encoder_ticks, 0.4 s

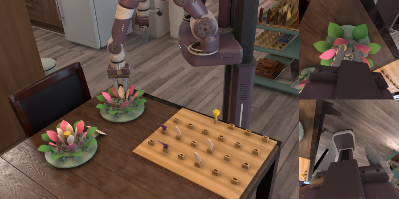R joints -11 4 25 125 0 26 11, 323 -137 211, 0 0 -100, 0 -100 0, 94. L joints 0 33 31 94 3 21 -94, 440 186 93, 1 -2 -100, -100 2 -1, 30. Torso joints 710. Base. Camera 239 1498 872, 5 -84 -54, -100 -1 -7
1921,2093,2332,3475,2047,2341,2176,94,2049,2420,2403,3121,2079,2291,981,30,710,0,0,2048

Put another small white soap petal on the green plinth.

1921,2093,2332,3475,2047,2341,2176,94,2049,2421,2403,3121,2079,2289,981,45,710,0,0,2048
